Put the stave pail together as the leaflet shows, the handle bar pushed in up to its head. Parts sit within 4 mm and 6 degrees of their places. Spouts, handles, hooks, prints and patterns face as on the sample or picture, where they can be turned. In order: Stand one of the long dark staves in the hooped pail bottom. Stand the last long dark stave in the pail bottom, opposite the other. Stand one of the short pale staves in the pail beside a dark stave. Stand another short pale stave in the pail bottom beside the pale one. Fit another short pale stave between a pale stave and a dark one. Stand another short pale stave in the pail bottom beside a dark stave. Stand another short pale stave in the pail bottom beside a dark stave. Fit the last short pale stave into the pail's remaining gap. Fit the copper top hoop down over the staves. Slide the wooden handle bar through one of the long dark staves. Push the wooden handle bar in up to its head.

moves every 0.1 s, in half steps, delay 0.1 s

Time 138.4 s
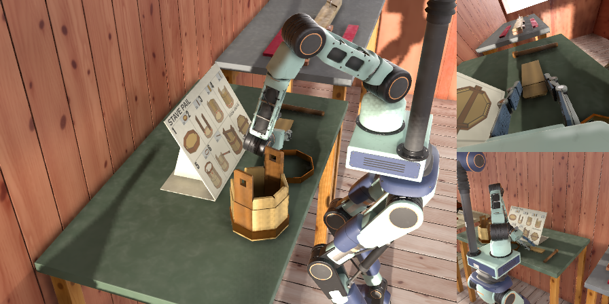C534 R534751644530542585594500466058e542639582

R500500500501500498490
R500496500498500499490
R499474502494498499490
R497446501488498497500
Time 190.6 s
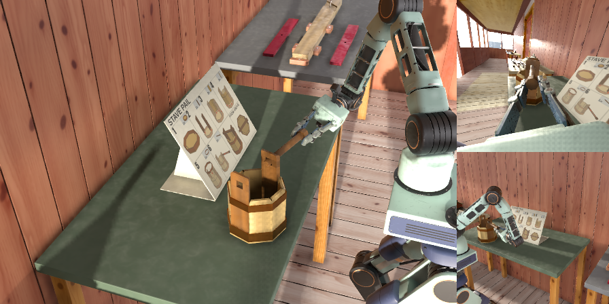C534 R545714581436501423431455557027e611632610

R496494500574500588500
R496494500575500591500
R496494498575500591500
R496492498575500591500
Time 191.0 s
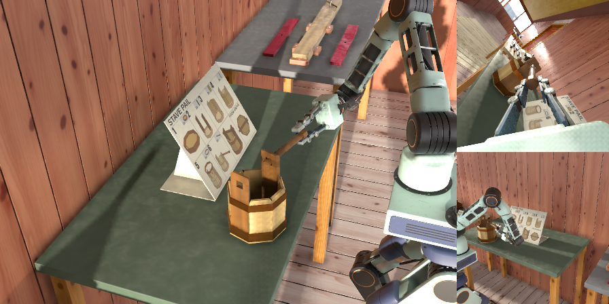C534 R544713581436501423483403514027e618633612

R499492497574500588500
R500494496562500576500
R499498497510500516500
R496504498455500449500
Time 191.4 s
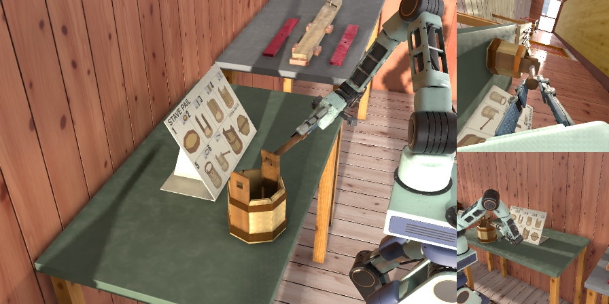C534 R544711580436501423537413468027e626635613

R495506498428500417500
R497506497424500411500
R500506496426500412500
R501506494426500412500
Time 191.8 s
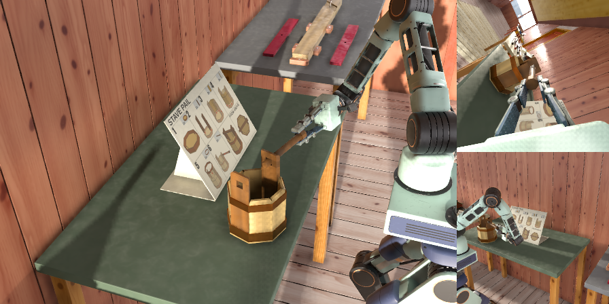C534 R543713580436501423478404517027e619633612

R501506494424500411500
R501504494426500412500
R501502492424500411500e473496492
R503502493424500411500
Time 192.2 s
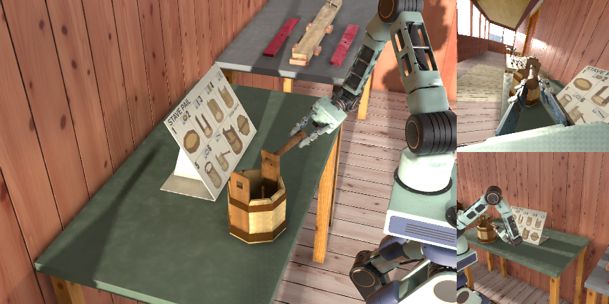C534 R543714579436501423429460558027e611632610

R503500493424500411500
R503498493424500411500
R501496492426500412500
R501496492426500412500
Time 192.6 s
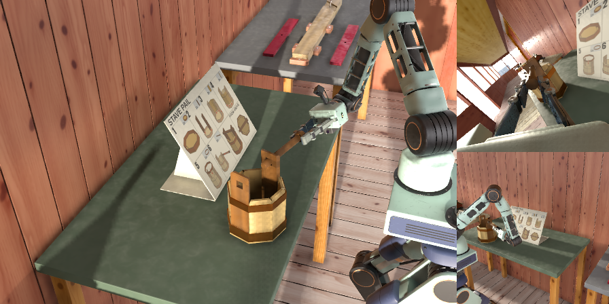C534 R544714577436500423431545557027e604631608

R501494494424500411500
R501494494424500411500
R500492496426500412500
R498492495424500411500
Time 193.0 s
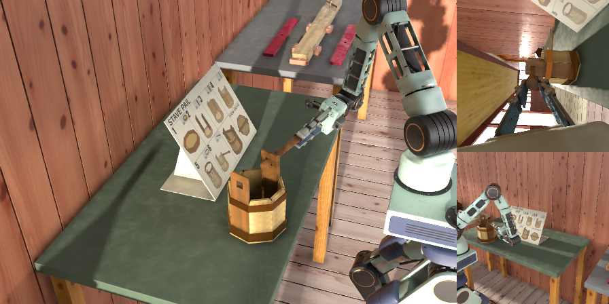C534 R544713576436500423475595521027e598629604

R497494497424500411500
R496494498433500424500
R496498498487500485500
R497504497543498555500
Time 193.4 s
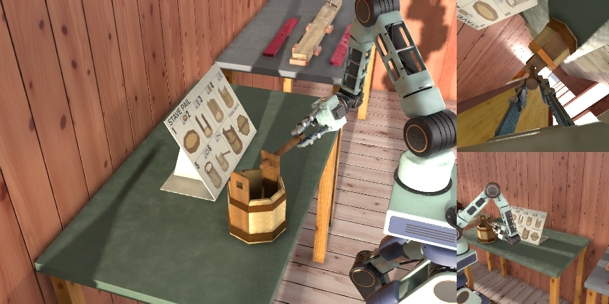C534 R544711576436501423539586468027e593628601

R500506496569498586500e528506517
R499506497573500590500
R499506497575500591500
R496506498575498591500
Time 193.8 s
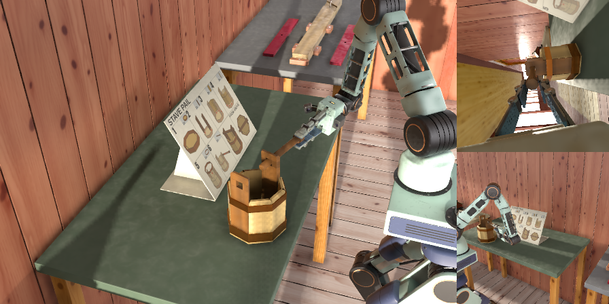C534 R543713575436501423480596518027e597629604

R494506499573498590500
R493504501575500591500
R493502501575500591500
R493502501574500588500
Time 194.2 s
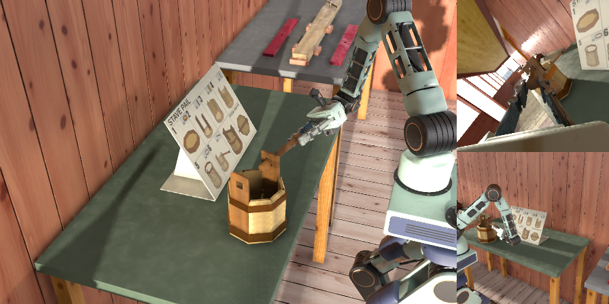C534 R542714575436501423430541558027e602630606

R492500503575500591500
R492498503573500590500
R493498501573500590500e534506513
R493496501573500590500
